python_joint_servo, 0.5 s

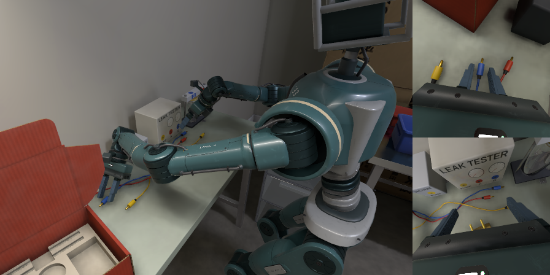R joints 61 14 -64 97 -147 92 57, 546 -9 138, 55 7 -83, 14 -99 1, 110. L joints 68 30 -81 50 -135 99 126, 553 416 21, -17 61 -77, 97 26 0, 31. Torso joints 366. Base. Camera -79 718 671, 50 -67 -54, -79 -61 3
right.servo_j([1.062, 0.250, -1.111, 1.685, -2.572, 1.612, 0.996])
right.gripper.move(0.110)
left.servo_j([1.183, 0.528, -1.413, 0.869, -2.354, 1.734, 2.200])
left.gripper.move(0.031)
torso.move(0.366)
base.move(0.000, 0.000, 0.000)

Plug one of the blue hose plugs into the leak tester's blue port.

right.servo_j([1.063, 0.248, -1.111, 1.681, -2.571, 1.612, 0.995])
left.servo_j([1.170, 0.525, -1.416, 0.853, -2.357, 1.714, 2.201])
